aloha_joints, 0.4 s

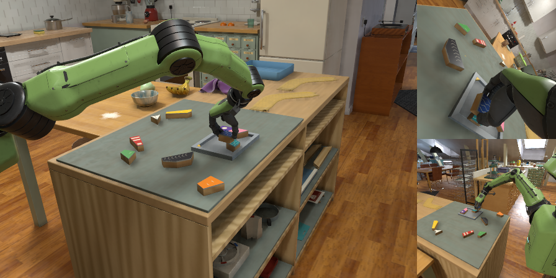R joints -40 120 73 53 55, 520 -473 82, 32 -9 -94, 29 96 1, 37, tips 15 19 124, 24 70 125, 7 71 125, -10 42 56. Torso joints 560. Base. Camera -466 -761 516, 86 30 -40, 32 -95 -3
[-0.698, 2.100, 1.271, 0.923, 0.955, 0.38, 0.015, 0.019, 0.124, 0.024, 0.070, 0.125, 0.007, 0.071, 0.125, -0.010, 0.042, 0.056, 0.560, 0.000, 0.000, 0.000]

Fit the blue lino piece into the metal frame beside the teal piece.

[-0.709, 2.070, 1.323, 0.832, 0.892, 0.23, 0.016, 0.034, 0.122, 0.023, 0.063, 0.124, 0.006, 0.063, 0.123, -0.010, 0.042, 0.056, 0.560, 0.000, 0.000, 0.000]
